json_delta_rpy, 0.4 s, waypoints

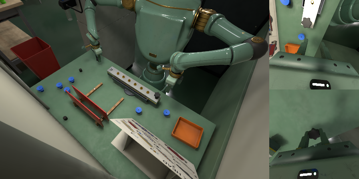R 301 -407 901, 1 -1 -100, -44 -90 0, 34. L 398 214 1030, 0 0 -100, -100 8 0, 42. Base. Camera 910 245 1657, -52 -26 -81, -48 88 2

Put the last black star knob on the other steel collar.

{"right": {"position": {"x": 32.5, "y": 103.8, "z": 58.4}, "rotation": {"roll": 0.0, "pitch": 0.4, "yaw": 27.5}, "grip": 0.00}, "left": {"position": {"x": 0.3, "y": 0.3, "z": -0.2}}, "base": {"forward": -0.1, "left": 0.0, "turn_left": 0.0}}
